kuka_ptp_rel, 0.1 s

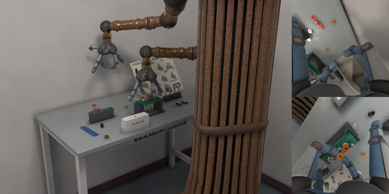R joints -24 37 -61 74 32 -93 57, 419 316 128, 0 0 -100, 91 42 0, 16, tips 0 -18 162, 126 0 173, 0 18 162, -124 0 174. L joints -18 67 93 84 -67 -85 152, 683 517 249, 0 0 -100, 77 64 0, 32, tips 0 25 163, 144 0 159, 0 -26 163, -146 0 158. Torso joints 590. Base. Camera -1631 800 909, 91 -21 -35, -23 -97 -1

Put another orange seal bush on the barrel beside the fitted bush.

R: PTP_REL {A1 -0.09, A2 0.01, A3 0.02, A4 -0.17, A5 -0.01, A6 0.13, A7 -0.03}
R: GRIP(1.0)
L: GRIP(31.3)
